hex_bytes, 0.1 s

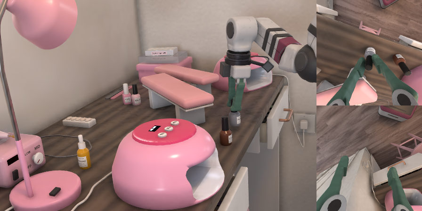R 638 329 1362, 0 100 0, -94 0 -34, 100. L 179 363 1046, -10 99 6, 13 8 -99, 16. Camera 440, -3 31 95, 100 10 0

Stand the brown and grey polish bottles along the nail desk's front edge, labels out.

80080080080080080000080780482F800800800EA2
